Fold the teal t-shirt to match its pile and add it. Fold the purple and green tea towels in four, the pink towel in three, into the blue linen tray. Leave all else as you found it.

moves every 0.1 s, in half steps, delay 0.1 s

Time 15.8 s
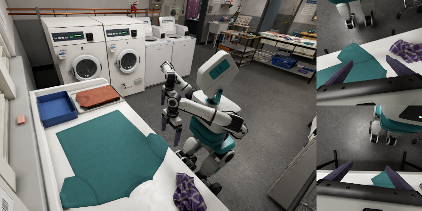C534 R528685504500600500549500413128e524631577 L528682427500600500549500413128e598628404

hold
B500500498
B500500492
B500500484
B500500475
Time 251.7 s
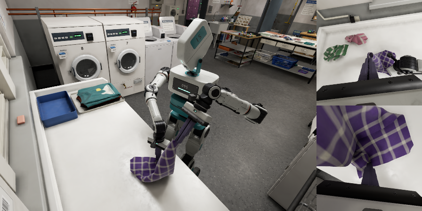C534 R514721419503600498414503551000e496643492 L532642382454582466440499580002e629621416

R501466510500498502500
R500454514
R497454520496494501500
R495456523494490501500
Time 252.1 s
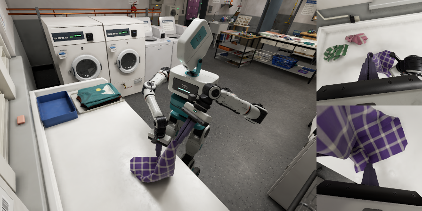C534 R514713421501600498413502550000e492638494 L532642382454582466440499580002e629621416

R492456527494488501500
R492458531496488501500
R491462535496488501500
R489462537494488503500
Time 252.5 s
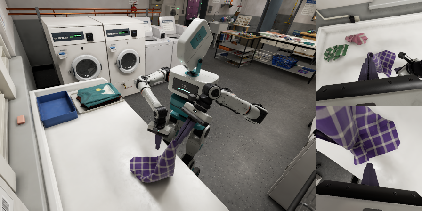C534 R512705427500600493410503543000e482630500 L532642382454582466440499580002e629621416

R486464540494490503500
R486466542496490501500
R487476537498490502500
R490484527498492502500
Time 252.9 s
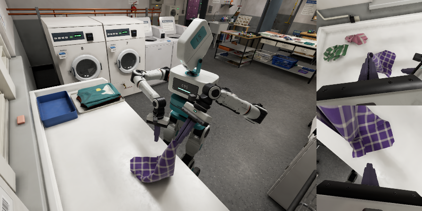C534 R510697435499599488406504535000e472624508 L532642382454582466440499580002e629621416

R496492516
hold
hold
hold
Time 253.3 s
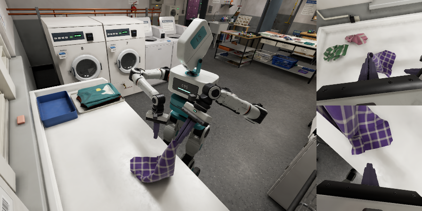C534 R508695439499599486405503532000e469622512 L532642382454582466440499580002e629621416

R501510490502508498510
R505520480504514499517
R512530469506522499500
R515538462508528497522
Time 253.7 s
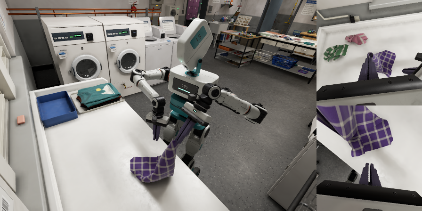C534 R509698436499599489408503539016e471624509 L532642382454582466440499580002e629621416

R514540458508530497500
R514540458506532497511
R514540458506532497500
R514540460506530499505
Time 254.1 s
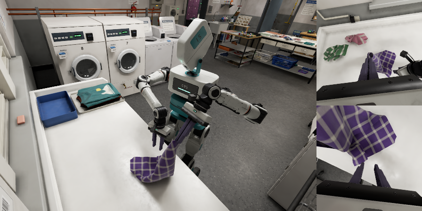C534 R512706427500600496419502559039e482630500 L532642382454582466440499580002e629621416

R513532467506524499500
R510522475504516499500
R504512486500508500500
hold
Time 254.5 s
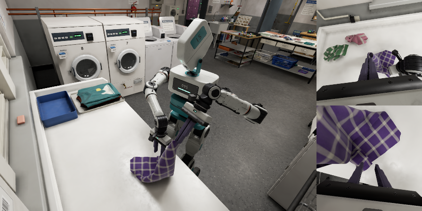C534 R515713421501600501430500571044e495637493 L532642382454582466440499580002e629621416

hold
hold
hold
R496500499500502500500 L498500502 B500500501
R494500503 L494500503500502500500 B500500504
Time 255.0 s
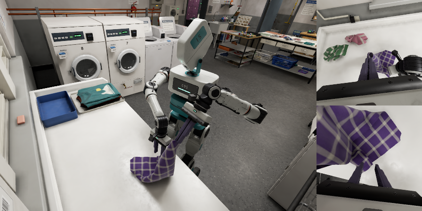C534 R515713421501600500430500571044e495637493 L532642382454582466440499580002e629621416

R493500505500502500500 L491500505 B501500508
R493500507500502500500 L489500507500502500500 B502500512
R491500509500502500500 L487500508500502500500 B502500516
R486500512500504500500 L481500509500504500500 B502500519
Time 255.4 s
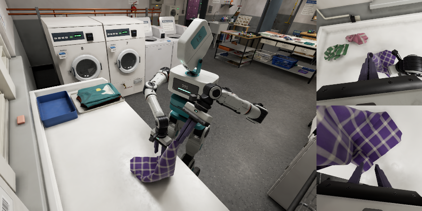C534 R516713420501600500430500571044e494637491 L533642382454582465439499579002e630620416

R484500516500506500500 L476498513500506500500 B503500520
R477500519500506500500 L470500514500506500500 B503500520
R473502518500506500500 L464500513500506500500 B502500520
R473500518500508500500 L466500513500508500500 B502500519
